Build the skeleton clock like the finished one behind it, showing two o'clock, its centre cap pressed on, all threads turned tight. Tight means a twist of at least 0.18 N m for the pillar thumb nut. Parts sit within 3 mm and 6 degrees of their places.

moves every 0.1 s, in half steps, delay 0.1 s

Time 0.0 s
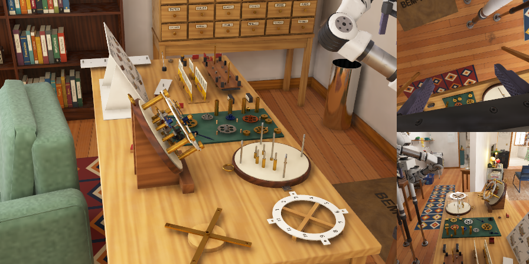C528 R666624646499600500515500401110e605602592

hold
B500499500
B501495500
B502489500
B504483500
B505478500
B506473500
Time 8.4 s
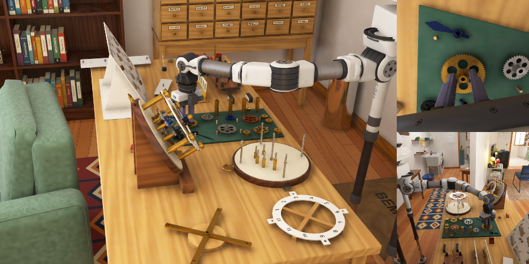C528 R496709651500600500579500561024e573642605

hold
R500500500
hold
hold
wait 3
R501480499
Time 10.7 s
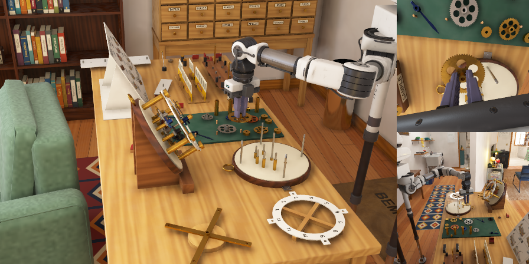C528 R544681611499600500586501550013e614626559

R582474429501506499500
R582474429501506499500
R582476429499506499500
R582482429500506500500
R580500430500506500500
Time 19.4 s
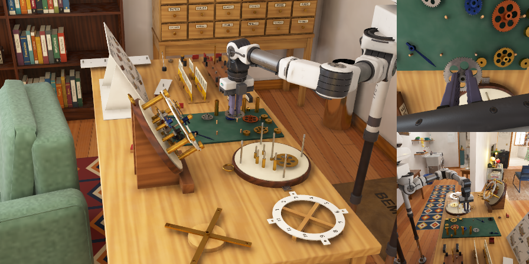C528 R542687628499600500590501543012e605629564

R555476408499492499500
R556476407500492500500
R556476407500492500500
R556478407500492500500
R555478411499492499500
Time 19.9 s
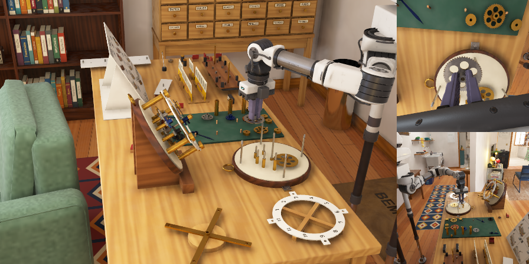C528 R555681606499600500587501549012e624627553

R550480415500490497500
R544486428501492499500
R537492441500494500500
R523502461
R512510479
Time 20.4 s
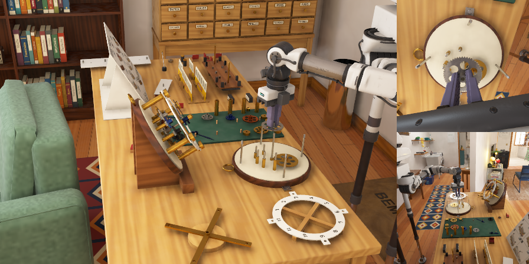C528 R567677588499600500584501555012e646627548

R504512493
hold
R500500500
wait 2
R499500499
R499502499500498500500
R500506500
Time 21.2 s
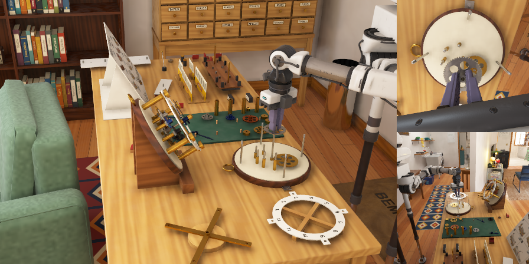C528 R567679586499600500583501555012e648628547

R500508500
R500510500
R500508500
R500506500
hold
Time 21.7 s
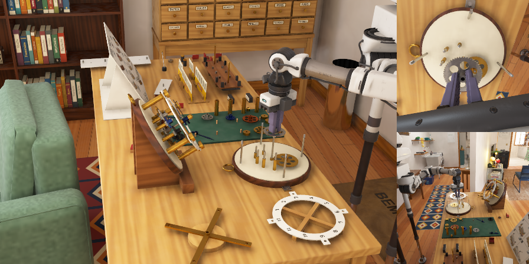C528 R567681586500600500583500556012e648629547

hold
hold
R500518500
R500540500
R500562500
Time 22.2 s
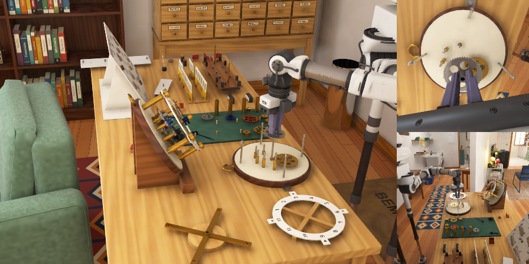C528 R567684586499600500583501556012e648629547

R500570500
R500568500
R500560500
R500546500
R500532500
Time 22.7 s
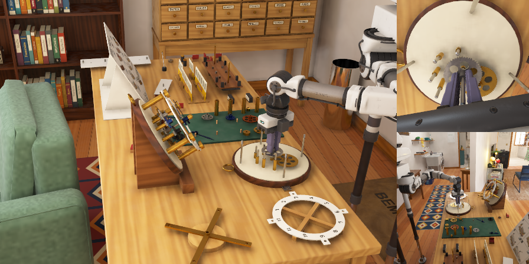C528 R567701586500600500583500556012e648638546

R500516500
hold
hold
R500502500500500500513
hold
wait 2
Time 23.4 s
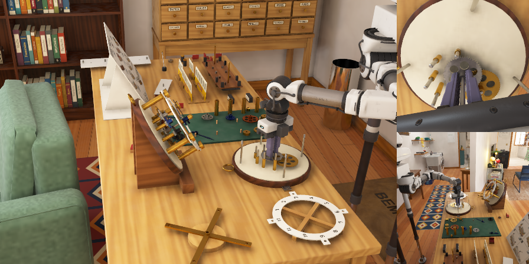C528 R567703586499600500583501556014e648639546

hold
hold
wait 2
R500478500e499494501
R500452500e503484500
R500424500
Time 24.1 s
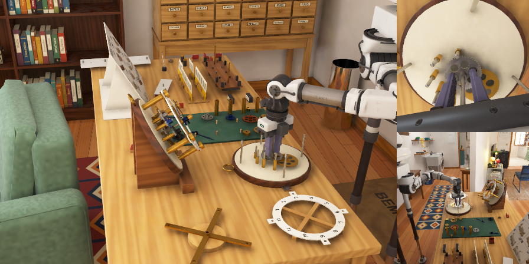C528 R567701586499600500583501556025e648639546

R499406501
R495402517
R488408536
R477446567
R471486591
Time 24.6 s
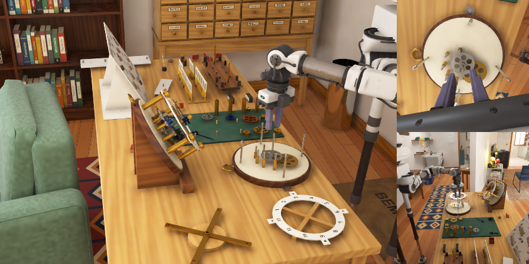C528 R566678591499600500583501556025e646628548

R470518604
R471532605
R477538605500498500500
R480540605
R485540605
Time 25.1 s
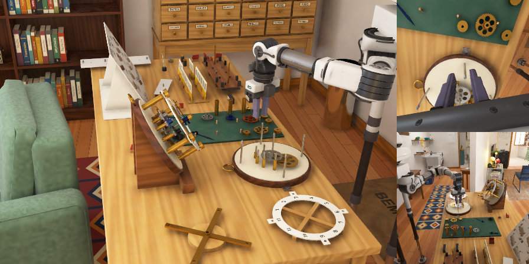C528 R558684617500600499583501556025e625626554

R490538606
R494536608
R498538606e421524551
R502538602e425524555
R504536598501498499500
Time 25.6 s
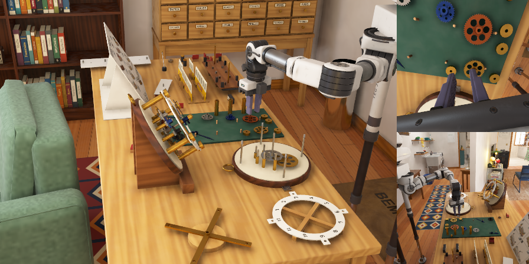C528 R556695647500600499583501556025e599630568

R503532583
R503528566
R504526540
R502524521
R500516508
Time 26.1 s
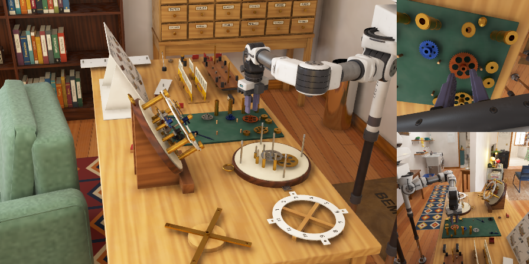C528 R557702662500600500582500557025e589633578

hold
hold
hold
R500512500
R500526500
R500530500
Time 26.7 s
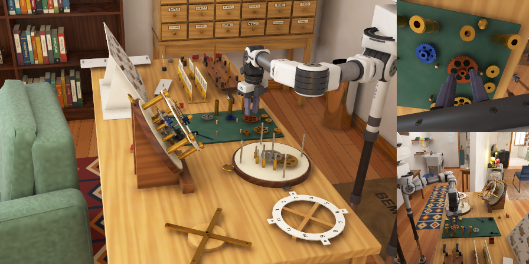C528 R557705662500600500582500557025e588634579

R500524500500500503500
R500514500
hold
hold
R500500500500500500475
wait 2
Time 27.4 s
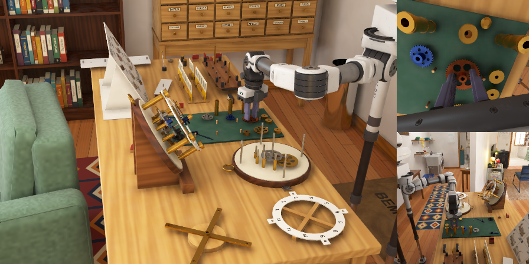C528 R557709662499600500582501557025e588637579

hold
hold
hold
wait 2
R500478497
R501456493
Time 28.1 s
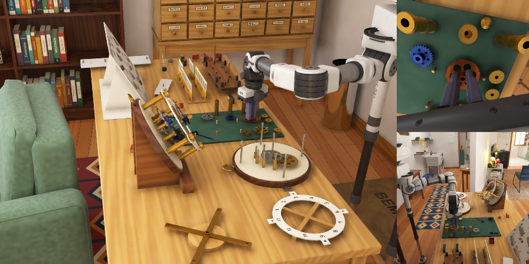C528 R557709662499600500582501557013e588636579

R502434474500496500500
R503428450501492499500
R503432425501488499500
R505446408499488499500
R508456399499488499500e576482440
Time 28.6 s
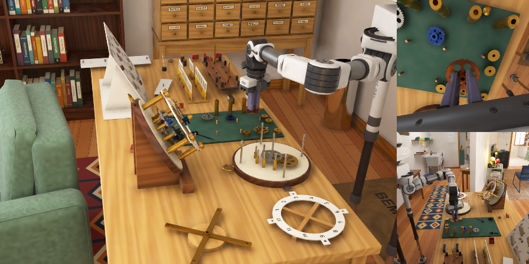C528 R557694653499600501579500561013e596629571

R508462397500488500500e582494440
R506466395500486500500
R506466395499486499500
R508466394499488499500
R506466392500488500500
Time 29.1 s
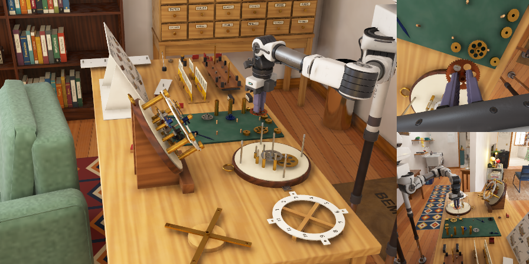C528 R559684626500600500572500570013e617626557

R506472392500488500500
R506482395500488500500
R504516409497488500500
R504548429497488500500
R502566460
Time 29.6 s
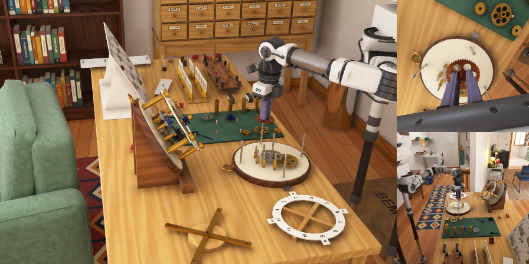C528 R562681598500600500563500578013e638627549

R501566484
R500552497
R500536500
R500518500
hold
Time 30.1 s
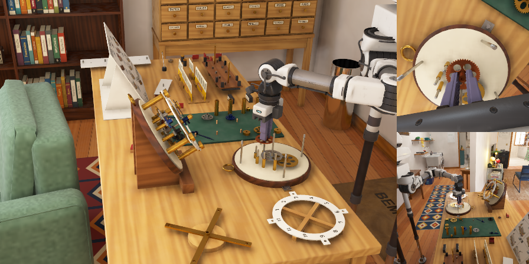C528 R562693595500600500561501579013e639632548

hold
hold
R501502501
R499504501
R499508501
R500510500
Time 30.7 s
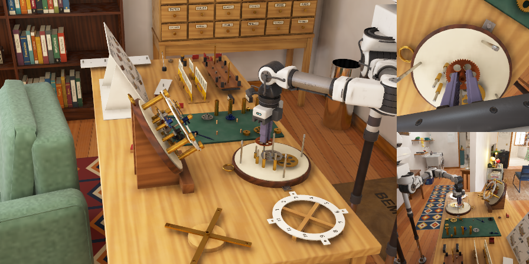C528 R562695595499600500561501579013e639633548

R501518501
R500524500
R500528500
R500526500
hold
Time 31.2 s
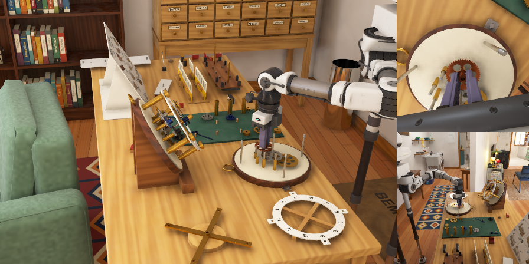C528 R562701595500600500561501579013e638635548

R500504500500498500500
R500500500
hold
R500500500500500500512
hold
hold
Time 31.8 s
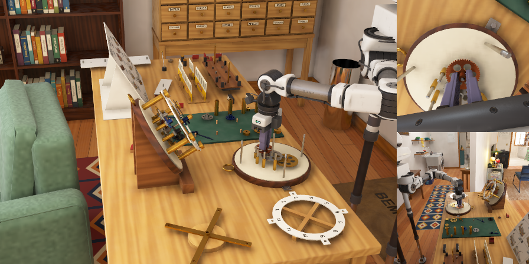C528 R562702595500600500561501579013e638636548

hold
hold
hold
R500478500
R499452501e503486500
R500424506e500472503
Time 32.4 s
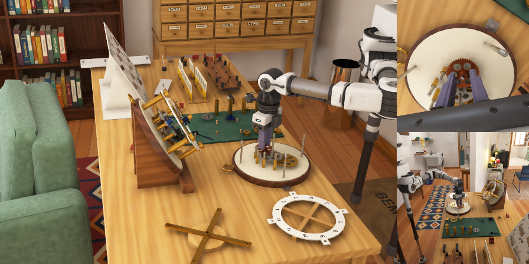C528 R562699595499600500561501579025e638635548

R502412516500496500500e497456506
R502420547501484499500e478452512
R506446580501472499500
R507482603500466500500
R508508610500466500500
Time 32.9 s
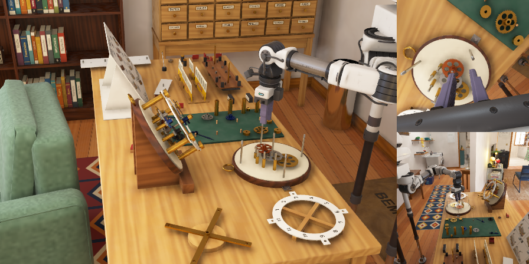C528 R562681607500600500549500587025e634626550

R510522612501466499500
R508530610501466499500
R507544600500466500500
R505558585500468500500
R506566558501474501500
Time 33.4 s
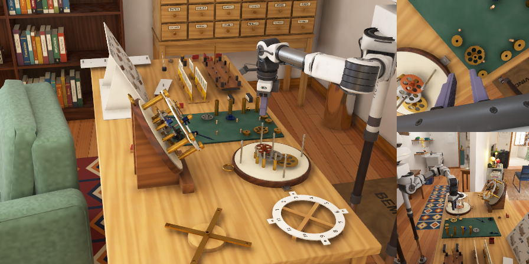C528 R564689634500600499521501598025e615622559

R504564534501480501500
R500550514
R500536506
R500520500
R501506499500500500500
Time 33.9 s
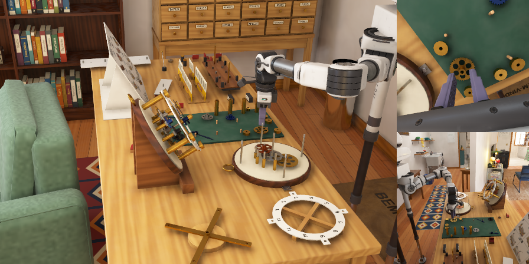C528 R564702641499600500510500599025e607628563

hold
R500500500
R499502499
R499514499
R501526499
R501530499e496522502
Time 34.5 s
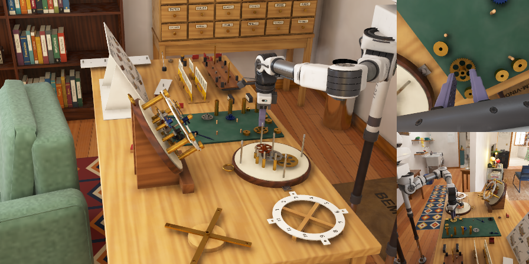C528 R564704640499600500510500599025e607628563

R500526500
R500514500
hold
R500500500
R500500500500500500475
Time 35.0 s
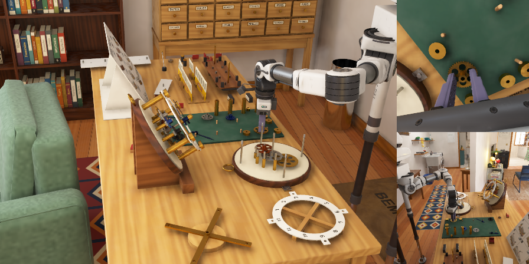C528 R564709640499600500510500599025e606632562

hold
hold
hold
hold
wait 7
R499480499
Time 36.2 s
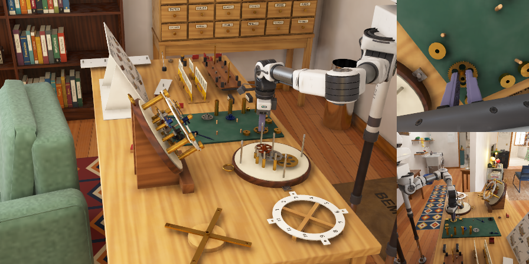C528 R564709640499600500510500599012e606632562

R494458494
R480440478
R464438460
R449446440
R443460423
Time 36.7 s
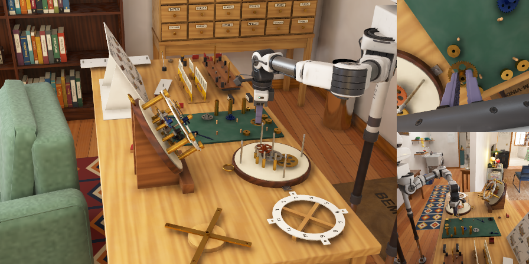C528 R558696632500600500510500599012e611625561

R449472412
R460480403
R476482397499502501500
R492484396
R508486399
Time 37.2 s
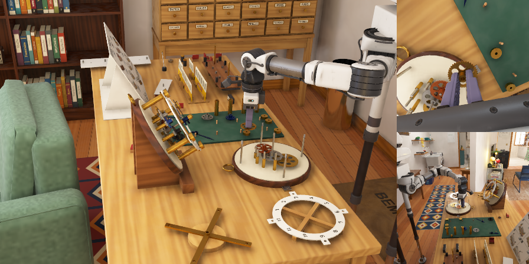C528 R550690610500600500511500599012e619625556

R518492406
R522502422e553512479
R520510439
R512520464
R505522483
